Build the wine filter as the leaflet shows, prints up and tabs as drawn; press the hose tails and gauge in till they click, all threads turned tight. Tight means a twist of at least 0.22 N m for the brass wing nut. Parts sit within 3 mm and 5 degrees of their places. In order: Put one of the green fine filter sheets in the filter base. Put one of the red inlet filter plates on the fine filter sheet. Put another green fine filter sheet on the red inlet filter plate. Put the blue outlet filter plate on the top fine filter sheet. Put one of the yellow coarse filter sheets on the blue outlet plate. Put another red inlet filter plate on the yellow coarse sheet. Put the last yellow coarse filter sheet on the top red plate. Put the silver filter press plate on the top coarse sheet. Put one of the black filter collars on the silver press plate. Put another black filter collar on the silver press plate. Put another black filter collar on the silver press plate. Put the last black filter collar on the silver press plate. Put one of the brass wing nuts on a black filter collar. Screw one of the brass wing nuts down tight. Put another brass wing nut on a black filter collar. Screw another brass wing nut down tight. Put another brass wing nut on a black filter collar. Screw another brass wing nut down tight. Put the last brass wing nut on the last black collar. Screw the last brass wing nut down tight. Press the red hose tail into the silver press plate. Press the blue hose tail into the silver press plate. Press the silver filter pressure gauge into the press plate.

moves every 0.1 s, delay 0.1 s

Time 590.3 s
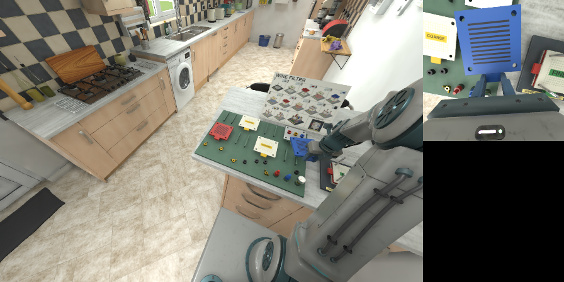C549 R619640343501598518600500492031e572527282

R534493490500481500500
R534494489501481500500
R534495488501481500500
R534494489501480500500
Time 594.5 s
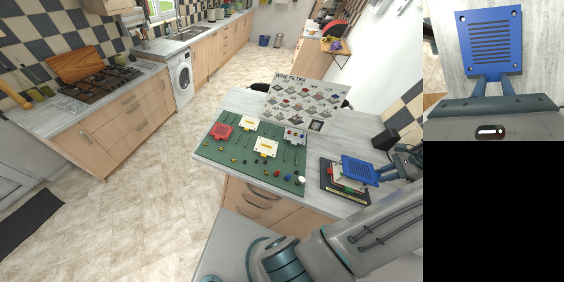C549 R680640322484598509543499590031e616554279

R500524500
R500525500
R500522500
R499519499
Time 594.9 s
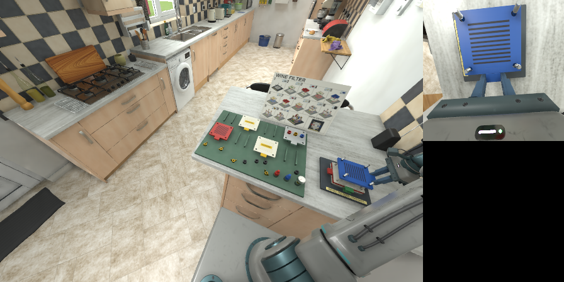C549 R680650322484598509543499590031e619557280

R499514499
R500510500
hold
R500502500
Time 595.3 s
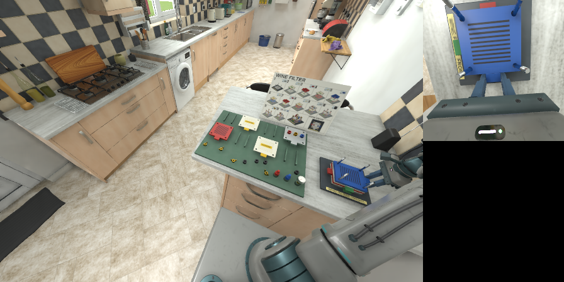C549 R680655322484598509543499590031e620559281

hold
hold
R500500500500500500513
hold
hold
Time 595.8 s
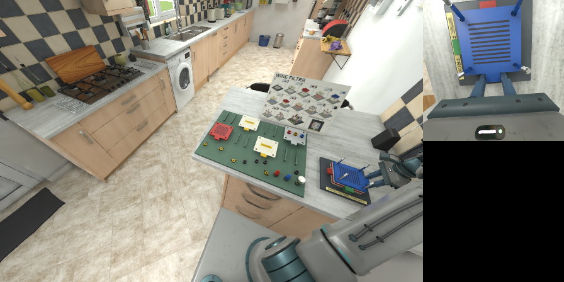C549 R680655322484598509543499590044e620559281

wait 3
R499488500
R499475500
R499459500
R497453501500501500500
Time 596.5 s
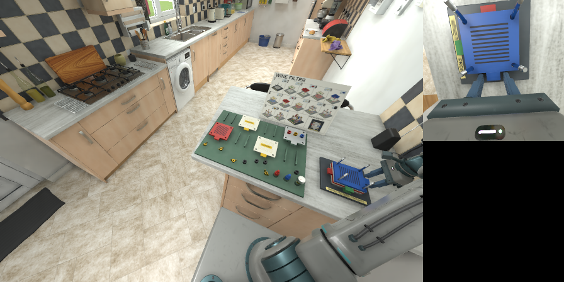C549 R680649322484598509543499590044e618555280

R487456505500506500500
R474466510500512500500
R462478515500517500500
R454488518500519500504e463471504
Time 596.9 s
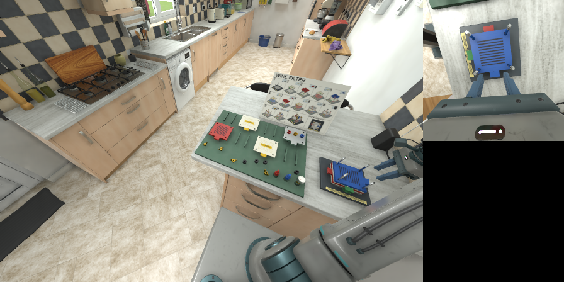C549 R673633325485598511552499585044e608545279

R451497519499520500500
R450502519499520500500
R450506519500520500500
R450509518500521500500
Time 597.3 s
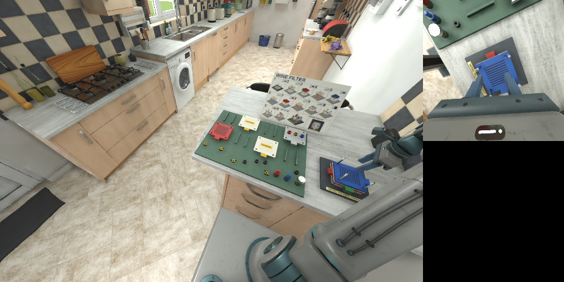C549 R654632332489598514574499567048e593535280

R450510518500521501500
R451511518500520501500
R452511518500520500500
R451512518499520500500
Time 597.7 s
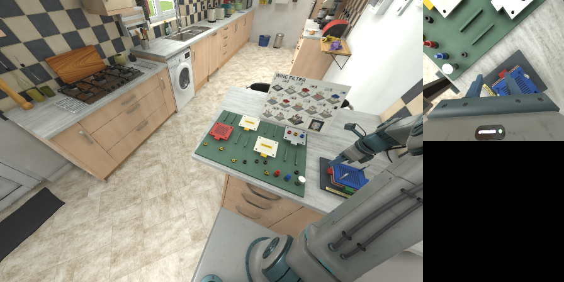C549 R634636340493598517590499544048e582530281

R451512519499520500500
R451512519500520501500
R452511518500521500500
R451511518500521500500
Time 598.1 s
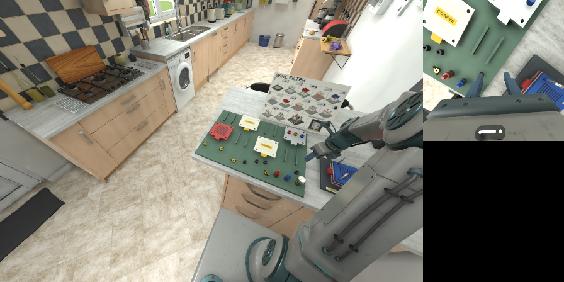C549 R614641347497598518599500517048e572528284

R450511518500520500500
R451512518500520501500
R452511518500521500500
R452512518500521500500
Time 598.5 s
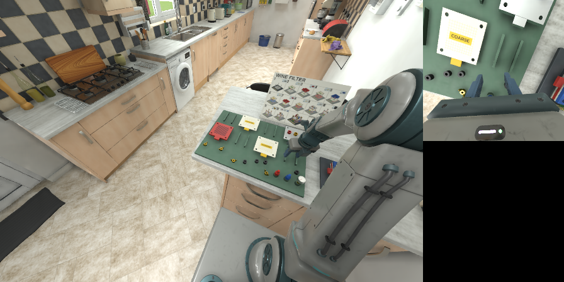C549 R595646354502598518599500488048e562528288

R452511517500520500500
R455510516500519501500
R464508513500515500500
R474506510500511500500
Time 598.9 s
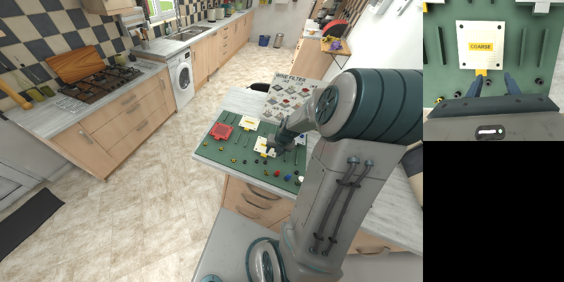C549 R576650361506598516592500462048e551530294

R487503505
R496501501
hold
hold
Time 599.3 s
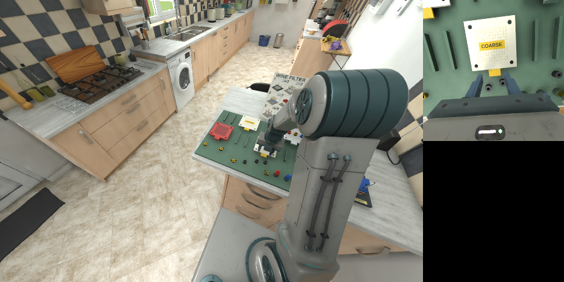C549 R571652363508598516590500456048e548531295

hold
R501506500
R502513500500499500500
R503518500
R502518500500499500500
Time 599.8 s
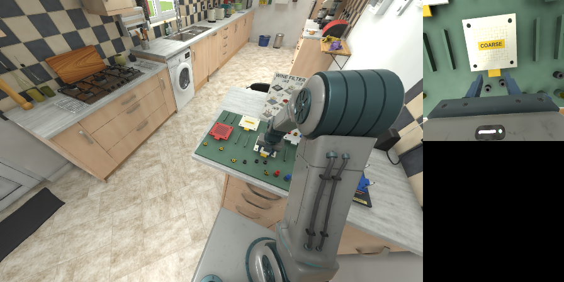C549 R571655363508598516590500456048e549532298

R501515500
R500511500
hold
hold
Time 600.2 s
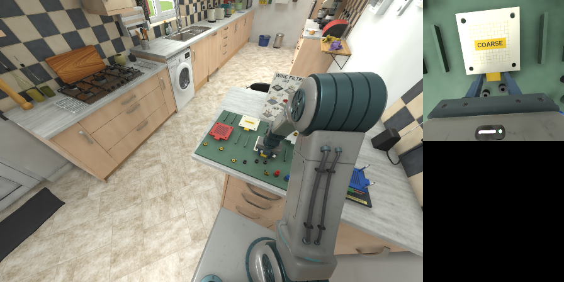C549 R572660363507599516590500457048e550535301

hold
R500500500500500500467
hold
hold
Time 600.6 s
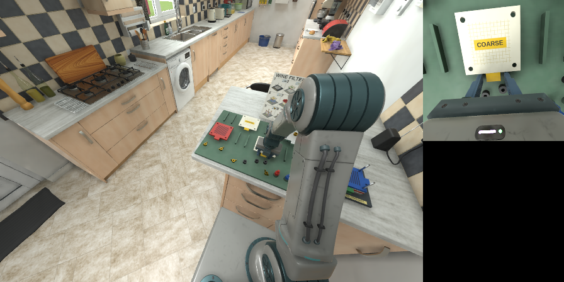C549 R572661363507598516590500457031e550534301

hold
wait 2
R500488500
R501476499
R508468496
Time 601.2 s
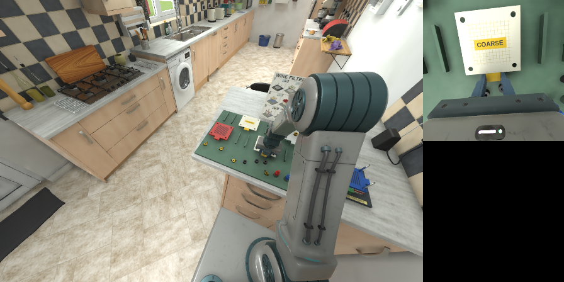C549 R572656363507598516590500457031e549533298

R517469490
R531473483e509487476
R543478476
R550484473
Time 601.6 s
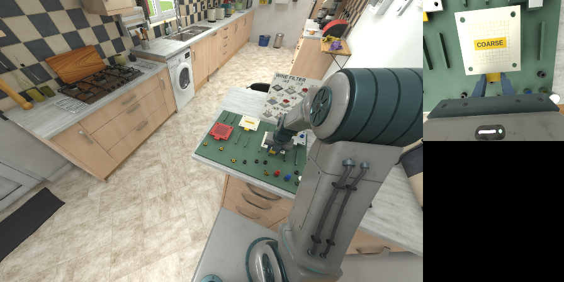C549 R583645357508598516590500457031e553527289

R553488471
R553490471
R552490471500500500500
R552490471
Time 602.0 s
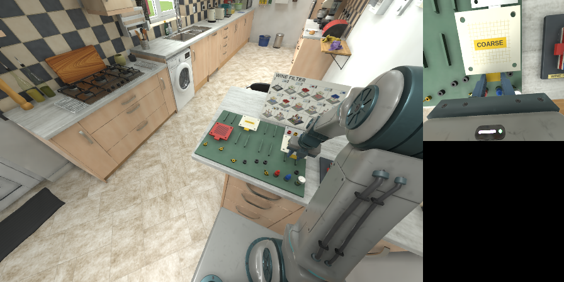C549 R604641345507598516590500457031e561525282

R552490471
R552490471
R552490472
R553490472
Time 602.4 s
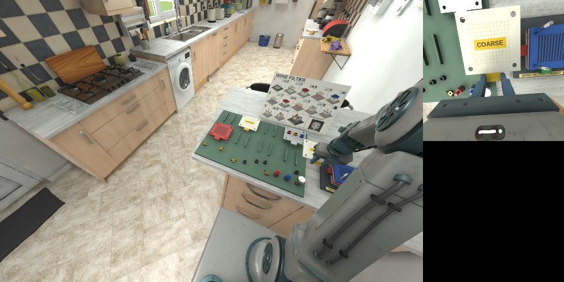C549 R625637334507598516590500457031e568525279

R552490471
R552490471
R551491472
R546493475
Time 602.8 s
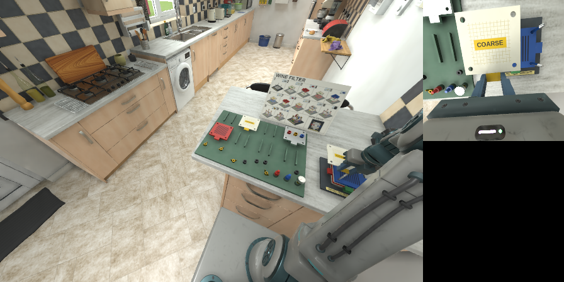C549 R646633322507598516590500457031e577527278

R538497479e518508504
R524503487
R511509494
R503508498
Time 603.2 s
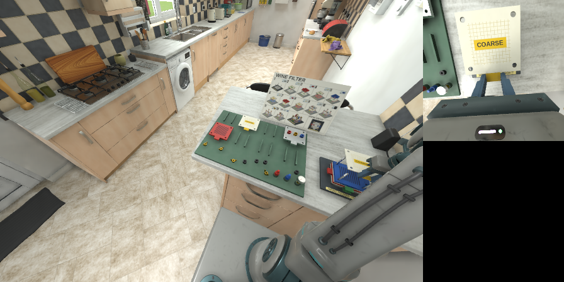C549 R657633316507599516590500457031e583530279

hold
R500500500
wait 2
R500501499
R499502498
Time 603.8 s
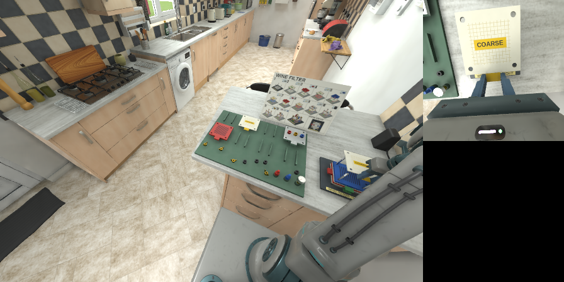C549 R657634316507598516590500457031e583530279

R499503497
R499504497
R499504496
R499504497
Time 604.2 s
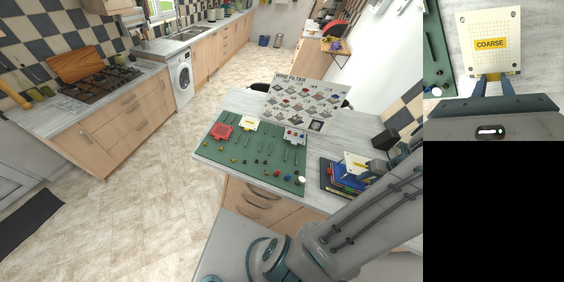C549 R657636315507598516590500457031e584530279

R499504497
R500505499
R500505499
R500505500
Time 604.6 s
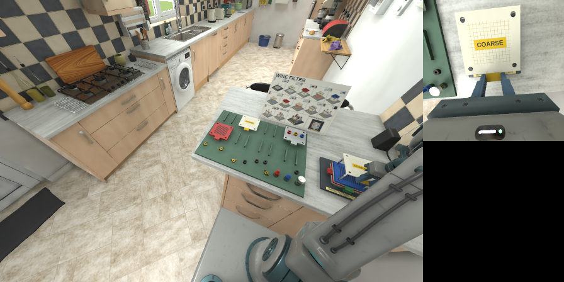C549 R656638314507598516590500457031e584531279

R500506500
R500506500
R500506500
R500505500
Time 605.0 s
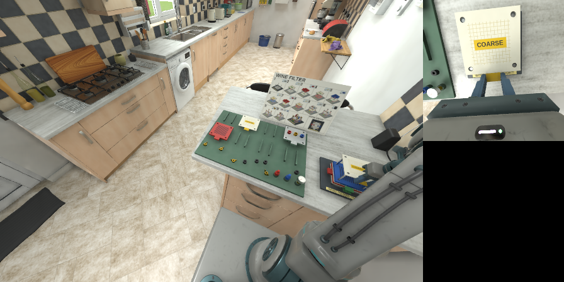C549 R656640314507599516590500457031e585531280

R500504500
hold
hold
hold
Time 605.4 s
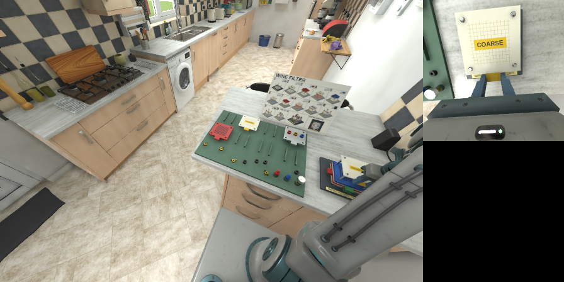C549 R656641314507598516590500457031e586532280

R500509500
R500519500
R500526500
R500525500
R499520499500500499500
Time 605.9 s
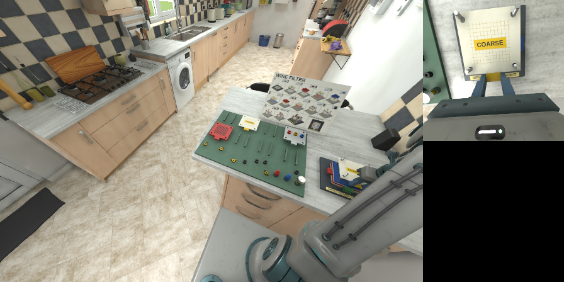C549 R656649314507599516590500457031e590534283

R499514499
R500506500
hold
hold
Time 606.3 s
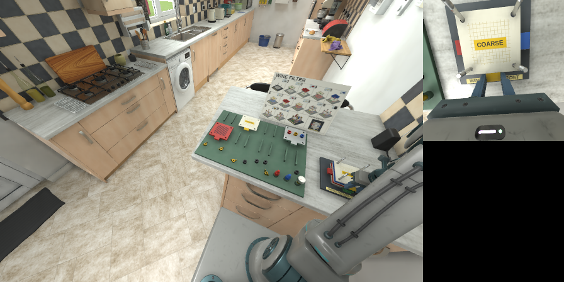C549 R656653314508598516590500457031e591536283

hold
R500500500500500500513
hold
hold
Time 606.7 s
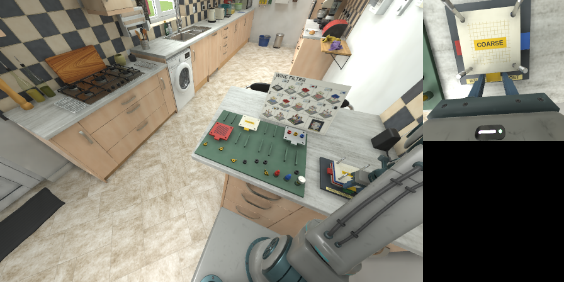C549 R656654314508598516590499457044e591536283

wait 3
R499492500
R496484502
R484482507
R471488512
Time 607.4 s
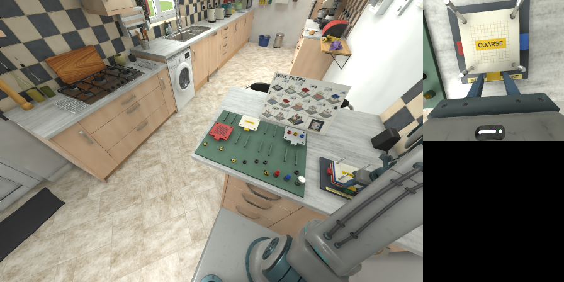C549 R655650315508598516590499457044e588533282

R458495518
R450499522500501500504
R445500524
R445501524
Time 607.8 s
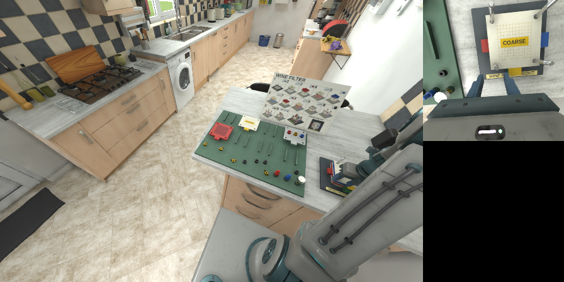C549 R638648322508598516590499456048e576529282

R446501524
R446501524
R445500525
R445501525
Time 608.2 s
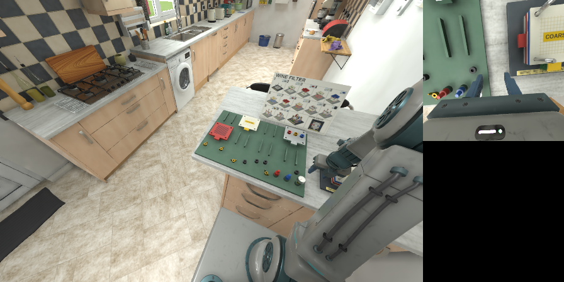C549 R616648332509598516590499456048e565526282

R446501525
R447501526500500501500
R447501527
R447501528
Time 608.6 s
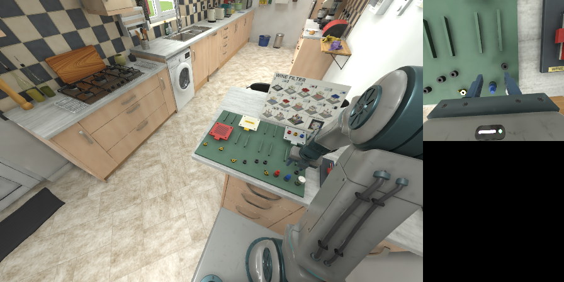C549 R594648342508598516590499456048e556526284

R447501528e473504511
R447501528
R448501529
R449501529
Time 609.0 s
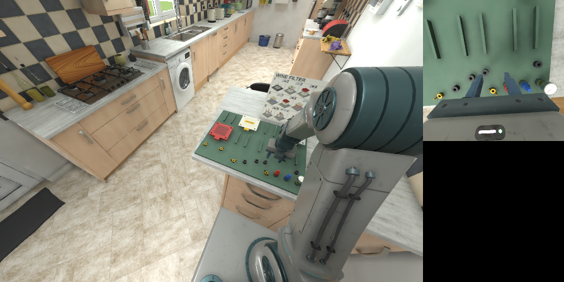C549 R573649353508598515590500456048e546527289

R449501531
R449501531
R449501532
R450501532
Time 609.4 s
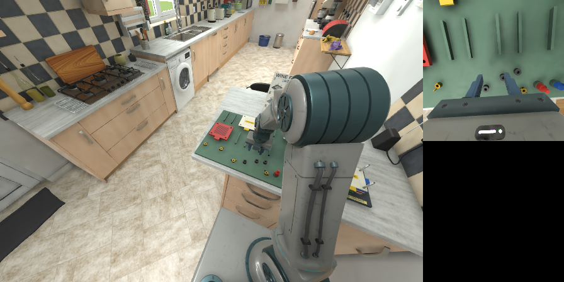C549 R552649365508599515590500456048e535531294

R450501533
R450501533
R450501533
R451501533500501500500
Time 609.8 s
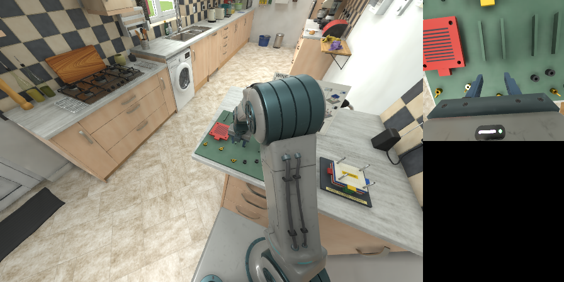C549 R532650378508599515590500456048e525538301

R452501532
R455501530
R464501524
R474501518
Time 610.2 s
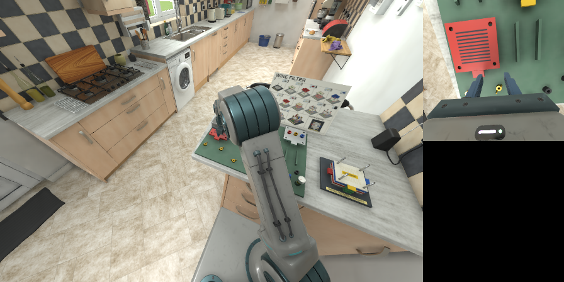C549 R513650391508599515589499455048e516547308

R487500509
hold
hold
R500500500
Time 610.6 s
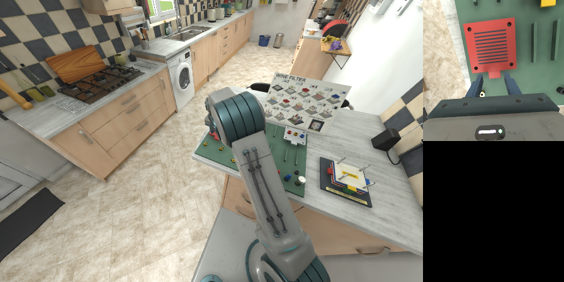C549 R508650394508599515589499455048e515549309

hold
R500504499
R501510497501499500500
R501516496501498500500
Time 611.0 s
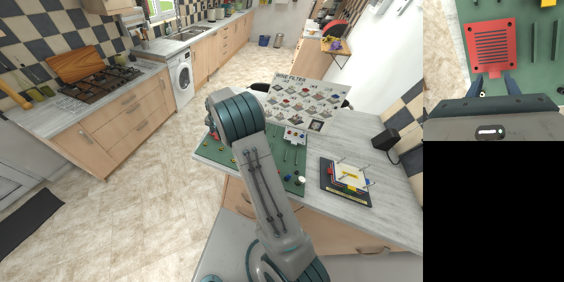C549 R508651394508599515589500455048e514550310

R500519497e495506503
R500517498e495507504
R500514499e497506504
R500509499e499504503
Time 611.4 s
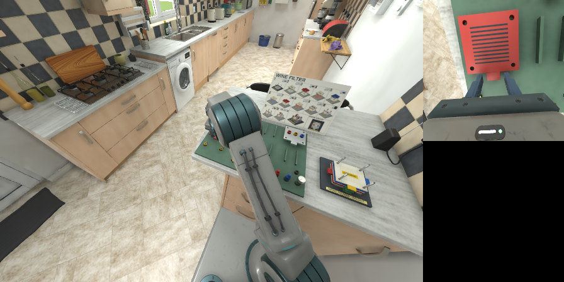C549 R508658393508598516590500457048e513552311

Re500502502
hold
hold
R501499500500500501467
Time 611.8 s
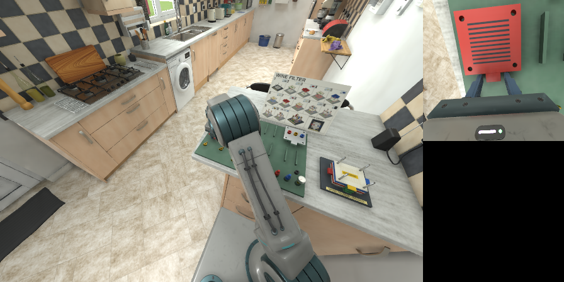C549 R508660393508598516590500457048e513552311

hold
hold
R500500500
hold
